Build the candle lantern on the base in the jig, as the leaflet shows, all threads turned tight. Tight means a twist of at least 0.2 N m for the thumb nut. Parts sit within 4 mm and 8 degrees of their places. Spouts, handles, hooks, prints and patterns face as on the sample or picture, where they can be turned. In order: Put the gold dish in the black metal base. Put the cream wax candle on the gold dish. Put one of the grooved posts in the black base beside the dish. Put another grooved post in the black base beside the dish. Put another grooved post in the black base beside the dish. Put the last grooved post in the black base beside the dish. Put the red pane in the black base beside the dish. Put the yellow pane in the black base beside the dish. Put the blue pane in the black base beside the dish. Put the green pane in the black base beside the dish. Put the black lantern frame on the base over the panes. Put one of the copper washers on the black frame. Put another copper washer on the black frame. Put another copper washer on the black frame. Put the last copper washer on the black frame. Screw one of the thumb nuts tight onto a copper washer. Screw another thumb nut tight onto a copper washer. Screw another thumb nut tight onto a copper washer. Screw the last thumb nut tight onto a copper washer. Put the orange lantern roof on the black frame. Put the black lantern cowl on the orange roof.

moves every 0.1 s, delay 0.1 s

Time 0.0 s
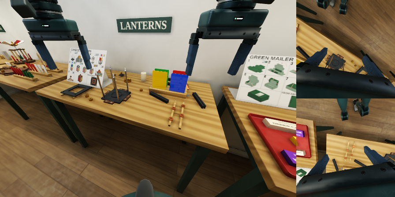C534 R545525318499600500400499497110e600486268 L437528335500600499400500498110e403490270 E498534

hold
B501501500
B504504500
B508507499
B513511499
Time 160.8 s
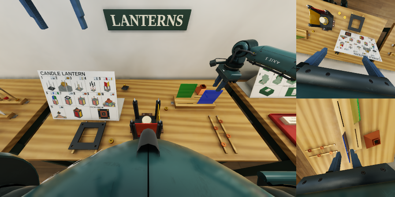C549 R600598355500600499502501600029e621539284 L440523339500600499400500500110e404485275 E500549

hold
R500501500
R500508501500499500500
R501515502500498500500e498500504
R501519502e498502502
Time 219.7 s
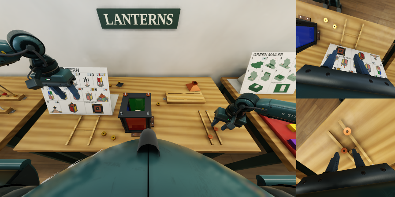C549 R601633312501600500410501544040e635542256 L417583324499600498400499499052e373530264 E500549

R500500500
hold
R500501500
R499508501
R498515501
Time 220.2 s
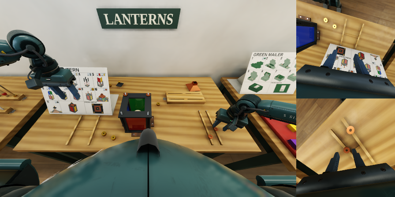C549 R603633312501600500410501543040e635542255 L417583324499600498400499499052e373530264 E500549

R498516501
R500512500
R500506500
hold
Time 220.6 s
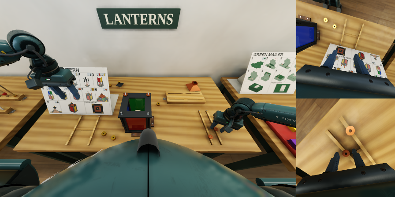C549 R602639312501600500410501543040e634544258 L417583324499600498400499499052e373530264 E500549

hold
R500500500500501501460
hold
R500500500500500500500
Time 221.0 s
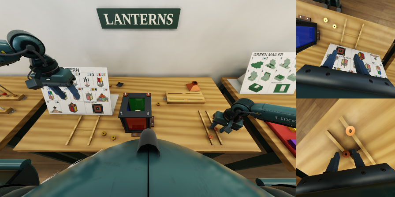C549 R602640312501600500410501543039e634544258 L417583324499600498400499499052e373530264 E500549

hold
hold
hold
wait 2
R500494500
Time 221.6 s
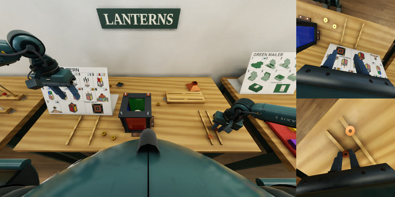C549 R602640312501600500410501544022e634544258 L417583324499600498400499499052e373530264 E500549

R499487500
R493477500
R484469501
R472465501500501500500
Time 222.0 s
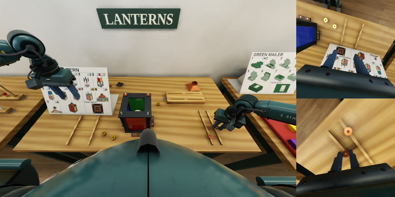C549 R601634312500600500410500544022e634543256 L417583324499600498400499499052e373530264 E500549

R461464501
R455465501e495492521
R453467501499501500500e491491528
R453469501e488491531
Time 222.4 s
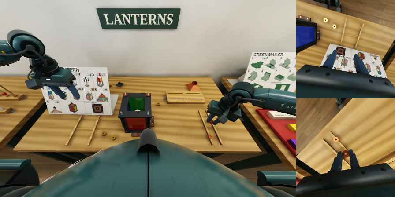C549 R582617313501600500411500545022e633540261 L417583324499600498400499499052e373530264 E500549

R452469501500501501500e486490532
R452469501500502501500e483488534
R453470501e478487536
R452471501500501500500e473487538
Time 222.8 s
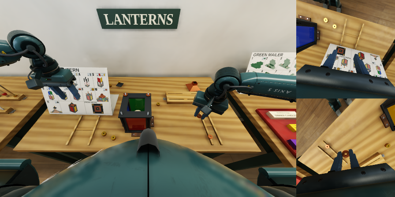C549 R561603314500600500412500547022e627536275 L417583324499600498400499499052e373530264 E500549

R450472502500501500500e469484538
R448476502500501500500
R447481501500501500500
R446486501500501501500
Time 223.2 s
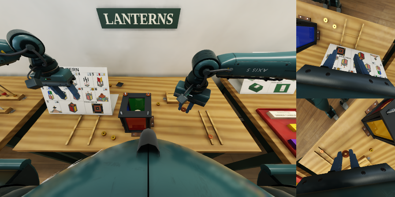C549 R542592314500600500413500548022e612529292 L417583324499600498400499499052e373530264 E500549

R445491501500501501500
R445497501
R447501501500501500500e450495522
R458505501
